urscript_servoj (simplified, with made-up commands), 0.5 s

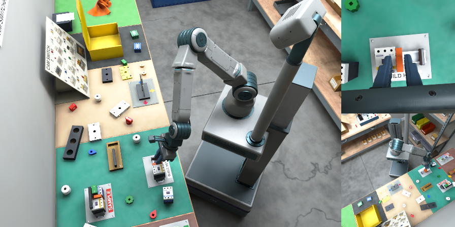R joints -20 41 65 118 100 -50 93, 284 466 118, 33 27 -91, 63 -78 0, 19. Torso joints 535. Base. Camera -8 943 1263, 25 -52 -82, -90 -44 0
servoj([-0.3457, 0.7169, 1.1333, 2.0617, 1.7449, -0.8654, 1.6238])
rq_move(211)
set_torso([0.535])
set_base([0.000, 0.000, 0.0000])

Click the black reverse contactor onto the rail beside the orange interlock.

servoj([-0.6085, 0.7786, 1.0827, 1.8710, 1.8255, -1.0257, 1.7176])
rq_move(118)
set_base([0.000, 0.000, -0.0002])
